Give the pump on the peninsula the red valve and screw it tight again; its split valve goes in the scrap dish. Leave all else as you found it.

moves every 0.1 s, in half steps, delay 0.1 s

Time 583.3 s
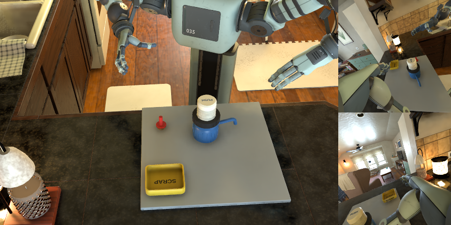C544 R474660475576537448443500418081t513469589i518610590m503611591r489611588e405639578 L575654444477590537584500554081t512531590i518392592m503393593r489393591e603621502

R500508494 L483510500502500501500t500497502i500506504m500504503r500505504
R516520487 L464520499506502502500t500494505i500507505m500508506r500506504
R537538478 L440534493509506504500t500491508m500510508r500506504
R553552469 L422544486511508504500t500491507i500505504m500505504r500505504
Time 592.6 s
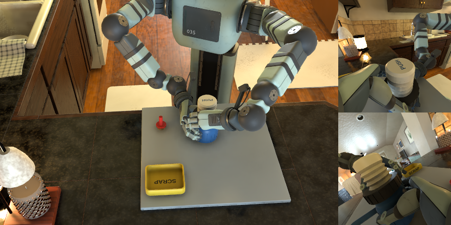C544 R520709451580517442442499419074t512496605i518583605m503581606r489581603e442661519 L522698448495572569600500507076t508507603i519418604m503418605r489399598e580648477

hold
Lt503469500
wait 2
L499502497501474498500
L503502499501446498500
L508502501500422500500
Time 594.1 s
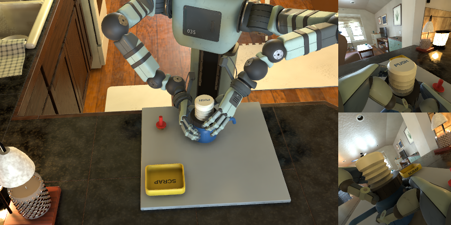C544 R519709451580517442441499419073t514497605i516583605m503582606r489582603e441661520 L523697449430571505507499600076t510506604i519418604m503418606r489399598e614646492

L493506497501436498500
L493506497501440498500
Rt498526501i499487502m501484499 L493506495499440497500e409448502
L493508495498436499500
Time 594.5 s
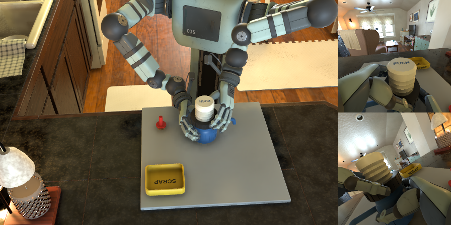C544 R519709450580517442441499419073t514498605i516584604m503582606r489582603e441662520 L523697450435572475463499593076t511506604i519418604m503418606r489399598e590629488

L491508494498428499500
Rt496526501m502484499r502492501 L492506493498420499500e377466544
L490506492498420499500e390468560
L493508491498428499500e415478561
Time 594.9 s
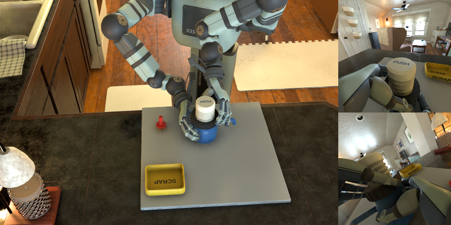C544 R520709450580517442441499419073t514498605i516584604m502582606r489582603e441662519 L522697450456572447423499563076t511507604i519418604m503418606r489399598e555621494

L494508487498452499500e462488536
L497508486498478499500e507490509
Rt496525500i499486502
Lt503469499
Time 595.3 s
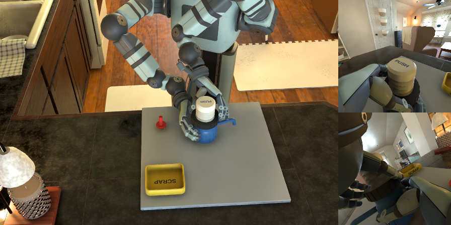C544 R520709450580517442441499419073t513498605i517584604m502583606r489583603e442662519 L522697451476572434406499533076t510506603i519418604m503418606r489399598e537620504

R499508504 Lt501476501i500514502m500511501
Lt496505498i501489497m500485498
L497508486t494519490i502484495m500479495
Lt495521489i502481493m501478494
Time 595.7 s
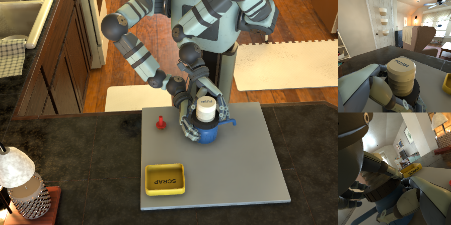C544 R520709450580517442441499419073t513498605i517584604m503583606r489583603e442662519 L522697450476572434406499533079t509508603i519417604m503416606r489399598e537620504

Lt499515492i500491497m501488497
Lt501508494m500500502
Lt501501499i499503502m500505503
Lt501497502i499503502m500506502
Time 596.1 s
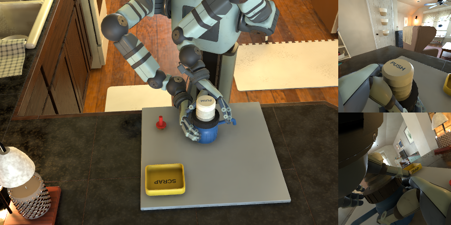C544 R520709450580517442441499419073t511497605i517583605m503582606r490582603e442662519 L523698449477572434405499533081t506527594i520400599m503396602r489399598e537620504

Lt501495504
hold
Lt500498502
Rt499526502i499488502r501492501
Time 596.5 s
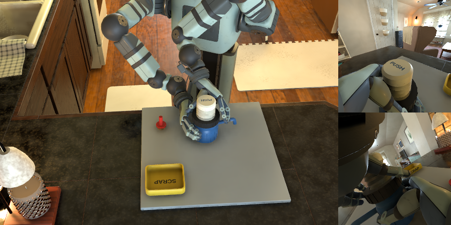C544 R520709451580517442442499419073t511497605i517583605m503582606r490582603e442662519 L522698450477571434405499533081t507524596i519403601m503402604r489399598e536620504

hold
hold
L499502493501518498500e557464503
Rt501527502m501485500r501493501 L501502492501542498500e579446512
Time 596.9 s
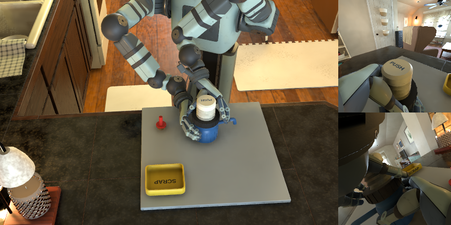C544 R520709451580517442442499419074t511495605i517583605m503582606r490582603e442662519 L522698450477571434405499533081t507520599i519403601m503402604r489399598e536620504

L503502493501564498500e619446498
L503502493503578499500t499505497e666460473
L502502490502580501500t499506496e708482458
L499502491500570500500t499506496e727512459
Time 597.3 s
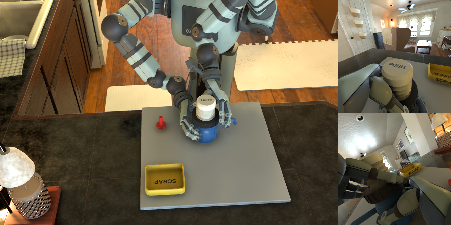C544 R520709451580517442442499419074t511495605i517583605m503581607r489582603e442662519 L522698449452572451428500569081t507521598i519403601m503402604r489399598e552613504

L499502493498562499500t500501499e735546471
L497500492498558499500t500498501
Rt502528502r501494500 L495496491500560500500
L495496491501562498500t500498501
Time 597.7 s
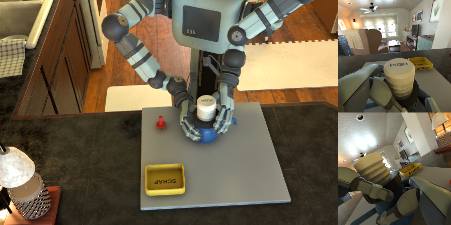C544 R520709451580517442442499419074t512495605i517583605m503581607r489582604e442662519 L523698449434572479469499595081t507524596i519404601m503402604r489399598e586618496

L495498491498564499500
L496500490498574499500
L494500487500588500500
L494498487500598500500
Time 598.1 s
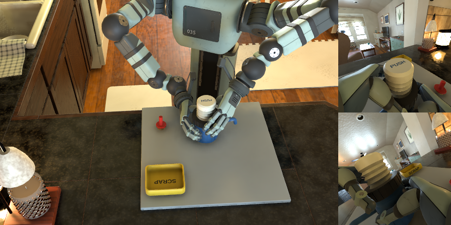C544 R520709451580517442442499419074t513495605i517583605m503581607r489581603e441662520 L522698449432572513518499598081t507522597i519404601m503402604r489399598e609633495

L493498486500602500500
L490500487498602499500
L491502490500602500500
L491502494501592498500
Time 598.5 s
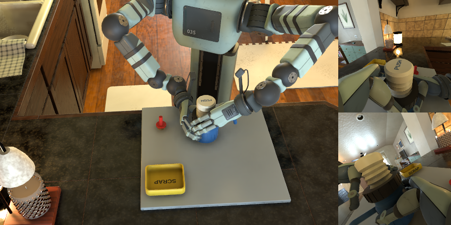C544 R520709451580517442441499419074t513495605i517583605m503581607r489581603e441662520 L522697448458572555580500560081t507522597i519404601m503402604r489399598e600639486

L491502496501574498500
L492502499500548500500
L496502500502522501500
hold
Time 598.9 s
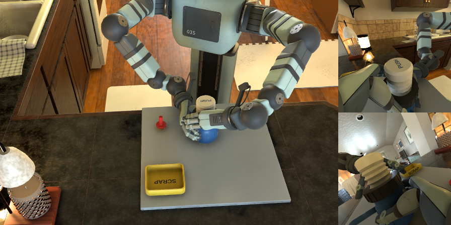C544 R520709450580517442441499419074t514495605i517583605m503581607r489581603e441661520 L522698448493572569600500510081t507522597i519404601m503402604r489399598e582647477

L498502499501500498500
Rt499527502r501493501
Lt500502499m500501500
Lt500499501i499510504m500514502
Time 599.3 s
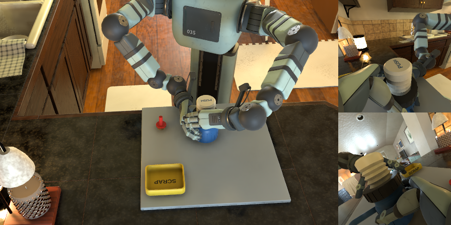C544 R520709451580517442441499419074t513495605i517583605m503581607r489581603e441661520 L522697449495572569600500507081t507522597i519404601m503402604r489399598e581647477

Lt501491505i499513505m500522503
Lt502480508i500513504m500522502
Lt504474506i500498499m500520499
L497504497t504476504i500497499m500508499
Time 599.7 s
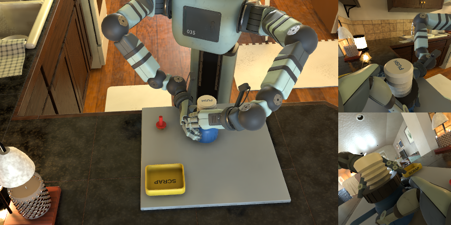C544 R520709451580517442442499419074t512495605i517582605m503581607r489581603e442661520 L522697449495572569600500507081t507515601i518415606m503418606r489399598e581647477

Lt503479501i500498499m500519498
Lt501478501m501522498
Lm501524498
Lt500479501m501523498
Li500499500
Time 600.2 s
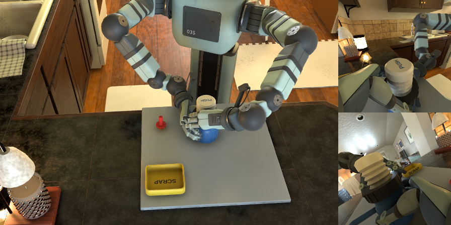C544 R520709451580517442441499419074t512495605i517582605m503581607r489581603e442661520 L522697449495572569600500507079t510507602i518413605m503418606r489399598e581648477

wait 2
L501502498500474500500
L503502499500446500500
L506502502501422498500i500499500
L506502502501406498500i500499499
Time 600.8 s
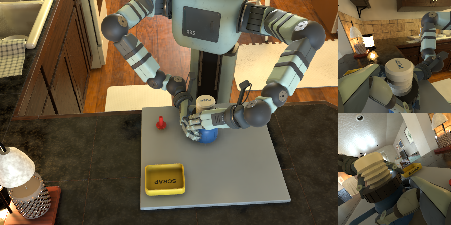C544 R520709451580517442442499419074t513495605i517582605m503581607r489581604e442661519 L522697448481572567597500526079t510506603i518412605m503417606r489399598e588644480

L503502503498398499500i500499499e642492580
L500502504498398499500
L499504504499398497500
L497506501500400496500
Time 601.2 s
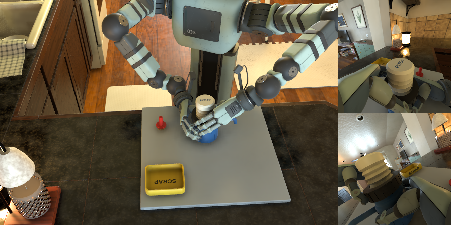C544 R520709451580517442442499419074t513495605i517583605m503581607r489581604e441661520 L523697449441571538555500584079t510506603i518411604m503417606r489399598e609638492

L496504499499414497500
L495504496499426497500e497474518
L493504495501432498500
Rt498527502m502485499r501494500 L493506495501436498500
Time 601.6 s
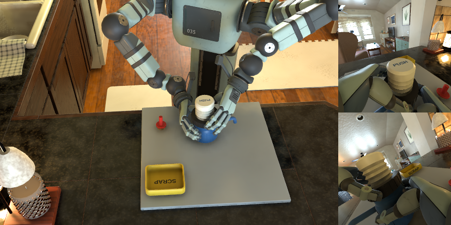C544 R520709451580516442442499419074t514496605i517583605m503581607r489581604e441662520 L523697450430571496494500600080t510506603i518411604m503417606r489399598e603628496

L491506496501440498500
L491506496501440498500
L491506494501434498500
Rt497527501r501492501 L490506494501424498500e382488532
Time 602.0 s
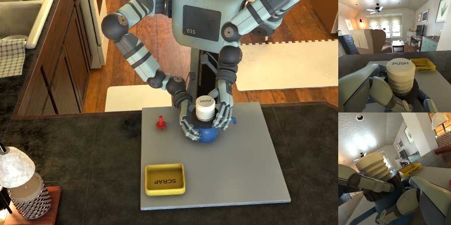C544 R520709451580516442442499419074t514496605i517583605m503582607r489582603e441662520 L522697450438572467452499588079t511506603i518411604m503417606r489399598e572613499

L490506494498416499500
L490506492498420499500e410508537
L491506490500432500500e435506539
L493508491500458500500e477500519
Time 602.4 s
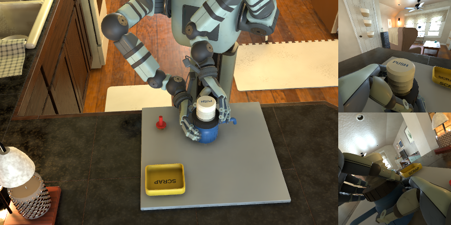C544 R520709451580516442442499419073t514497605i517584605m503582607r489582603e442662519 L522696451465572439413499549079t511506604i518411604m503417606r489399598e540614508

hold
hold
Lt498493501i500496499m501508501
Rt496527501r502493501 L496508488501498498500t494515494i500493498m500484498
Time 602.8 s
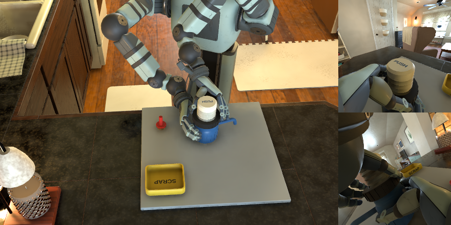C544 R520709451580517442442499419073t514497605i518584605m503582607r489582603e442662519 L522696451476571434406499533079t511505604i518411604m502416606r489399598e533616512

L494508487t494520491m500479495
Lt496521488m501478494
Lt500513492m500491497
Lt501505496m500502501
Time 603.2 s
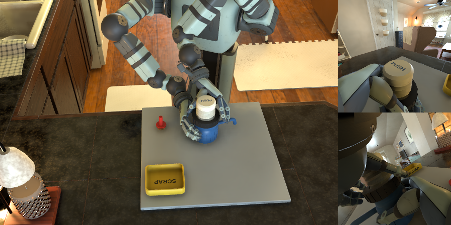C544 R520709451580517442442499419074t511496605i518583605m504582607r490582603e442662519 L522697449477571434406499533081t505523596i518405602m503398602r489399598e533617512

Lt501498502m500506502
Lt500496504m500506502
Lt500495504
Rt500527501r501493501
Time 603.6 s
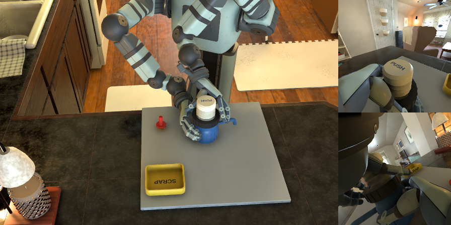C544 R520709451580517442442499419074t511497605i518583605m504582607r490582603e442662519 L522697450477572434405499533081t506525595i518405602m503400603r489399598e532617512

hold
hold
L499502493501524498500
L501502492501552498500
L505502493500572500500
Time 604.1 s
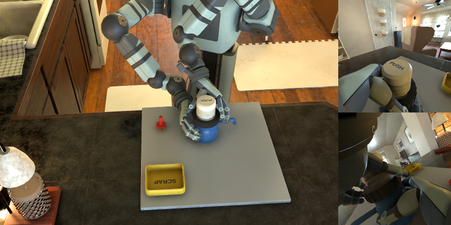C544 R520709451580517442442499419073t511497605i518583605m504582607r490582604e442662519 L522697449473572436408500539081t506521598i518405602m503402604r489399598e534616512

Rt501527502i498488502 L503502493502582501500
L499502491503578499500
L497502492501568498500
L497500492498560499500
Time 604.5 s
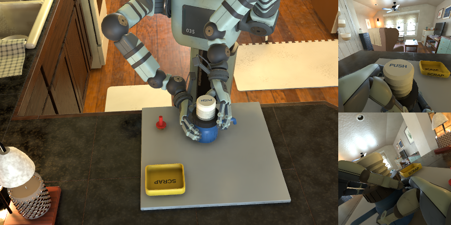C544 R520709451580517442442499419074t512496605i518583605m504582607r490582604e442662519 L522697449443572461443499582081t506522598i518405602m503402604r489399598e560610505

L497500492498558499500
L497498492498560499500
Rt501527502m501485499r501494501 L496498490500564500500
L496498490501566498500
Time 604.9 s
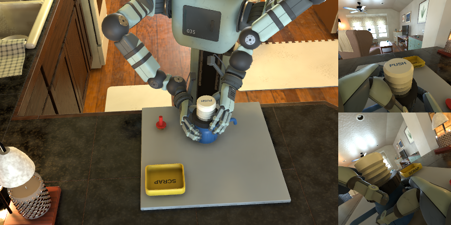C544 R520709451580517442442499419074t512496605i518583605m504582607r490582604e442662519 L522697449431572489484499599081t506522598i518405602m503402604r489399598e594620498

L494500489499580497500
L494500489498594499500
L494498487499600502500
L494498487500602500500
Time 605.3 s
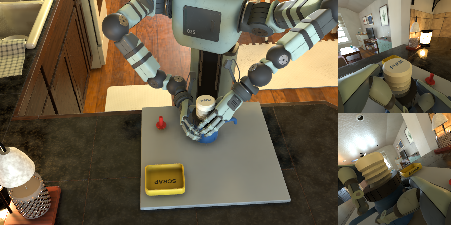C544 R520709451580517442442499419074t513496605i517583605m504582607r490582604e442661519 L522698450437572529542499591081t506522598i518405602m503402604r489399598e607633494

L492500488498602499500
L488502493501600498500
L489504496501586498500
R496506500 L493504497501566498500
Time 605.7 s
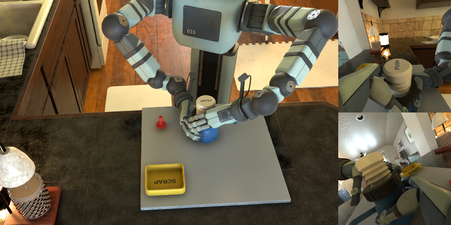C544 R520709451580517442441499419074t513496605i517583605m503582607r490582604e442661519 L522697449473572564593500538081t506522598i518405602m503402604r489399598e591640482

L496502499501536498500
L498502499503512499500
hold
L496502499500500500500
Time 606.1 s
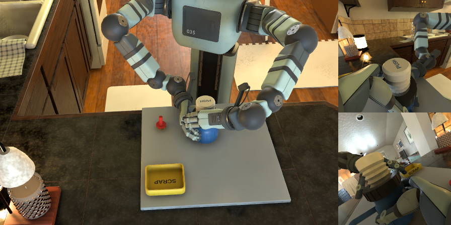C544 R520709450580517442441499419074t513496605i517583605m503582607r490582604e442661519 L522697449495572569600500507081t506522598i518405602m503402604r489399598e581647477

Lt501497501i499506502m501507501
Lt502489505i500508503m500517503
Lt504478507i500511504m500522503
Lt504477506i500498499m500522501
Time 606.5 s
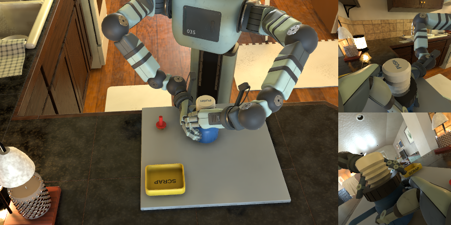C544 R520709451580517442442499419074t513496605i517583605m503582607r490582604e442661519 L522697449495572569600500507081t507519599i518411604m503409605r489399598e581647477

Lt503481503i500499499m500518498
Lt500485502i500504501m501522498
Lt498485501
Rr501496500 Lt499482502i500503501
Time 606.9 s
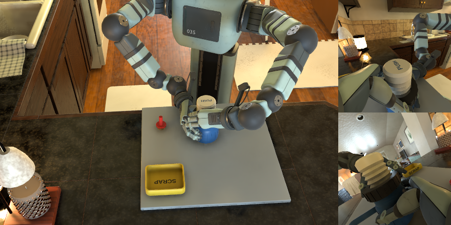C544 R520709451580517442442499419074t513496605i517583605m503582607r490582604e442661519 L522697449495572569600500507080t510508603i518413605m503418606r489399598e581647477

Lt500480502i500501500m500519498
Lt502480503
hold
Rr501494501
hold
L499504497501496498500
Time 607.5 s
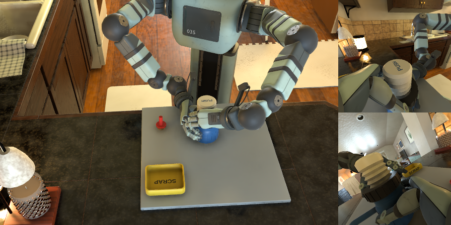C544 R521709451580517442442499419074t513496605i517583605m503582607r490582604e442661519 L522697449495572569600500507079t509509602i519415605m503419607r489399598e581647477

L501502498501474498500
L503502497501448498500
L506502500501422498500
L507502503501406498500e642464576
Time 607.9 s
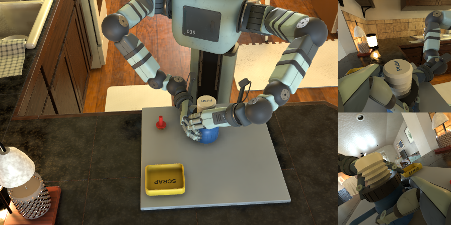C544 R520709451580517442442499419074t513495605i517583605m503582607r490582604e442661519 L522697449477572566595500533080t509509602i519415605m503419607r489399598e587643480

L505502504498398499500
L502504505499396497500
Rr501496500 L500504504501396498500
L499504504501400496500
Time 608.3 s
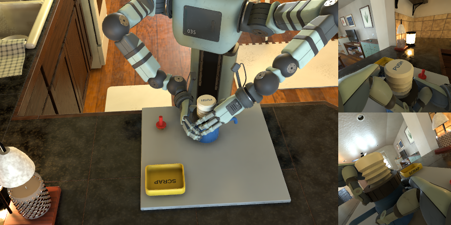C544 R521709451580517442442499419074t513495605i517583605m503582607r490582604e442661519 L522697449438571533547500588080t509509603i519415605m503419607r489399598e607635493

L499504502500412496500
L499504502500426496500e504478523
L500504500501432498500e482476512
Rr501495501 L498504499501436498500
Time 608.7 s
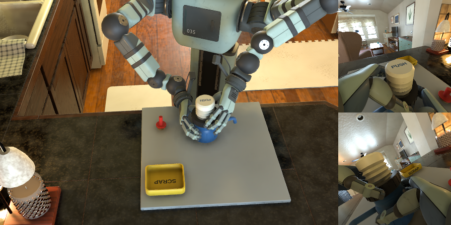C544 R520709451580517442442499419074t513495605i517583605m503582607r490582604e441661520 L522697450431572492489499599080t510508603i519414605m503419606r489399598e601625497

L496504500501438498500
L495504502501438498500e399454531
L496504500501434498500
L494504500500422500500i499505501
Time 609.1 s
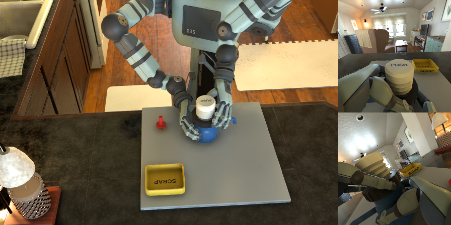C544 R520709451580517442442499419074t513496605i517583605m503582607r489582604e442662519 L522696450441572463447499585080t511508603i519413605m503418606r489399598e570612501

L492504499498414499500
L493504497498420499500e418510532
L493504495500434500500e451508526
L496504494500462500500e489498513
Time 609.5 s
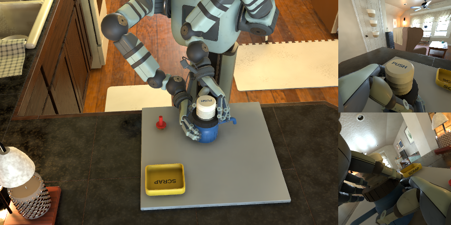C544 R520709451580517442442499419074t512496605i517583605m503582607r490582604e442662519 L522696451470572437410500543080t511508603i519413605m503418606r489399598e539614510

L496504494500486500500
hold
L497504492
Lt498496501i501494498m500498501
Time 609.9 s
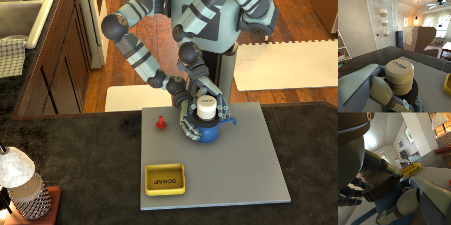C544 R520709451580517442442499419074t513496605i518583605m503582607r490582604e442662519 L522696451477572434406500533080t511508603i518414605m503418606r489399598e533616512

Lt495515493i502486494m500483497
Lt495519490m500478494
Lt496519488i501490495m500478493
Lt499510493i499499500m500493498
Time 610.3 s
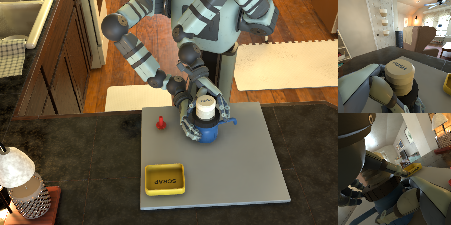C544 R520709451580517442442499419074t513496605i517583605m503582607r490582604e442662519 L522697450477572435405500533081t506522597i520401600m503400603r489399598e533617512

Lt501501500i499503502m500503502
Lt501496504i499504502m501507503
Lt501495504i499502501
hold
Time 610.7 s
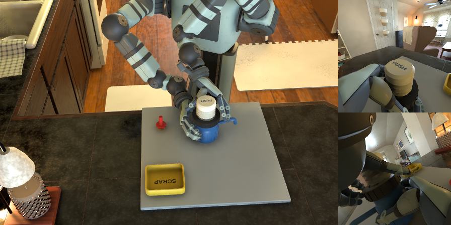C544 R520709451580517442442499419074t513496605i517583605m503582607r490582604e442662519 L522697450477572435405499533081t507524596i519404601m503400604r489399598e533616512

Lm500501500
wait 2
L499502493500524500500
L501502492500552500500
L504502491500572500500
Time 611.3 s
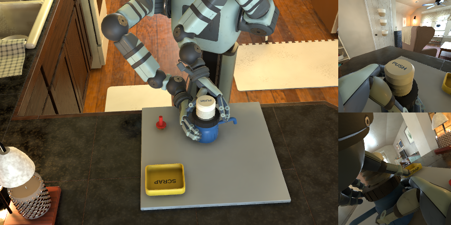C544 R520709451580517442442499419074t513496605i517583605m503582607r490582604e442662519 L522697450473572436408499539081t507523597i518404602m504402604r489399598e535615512

L502502490501582498500
L499502491501578498500
L499502493500568500500
L497500492500560500500
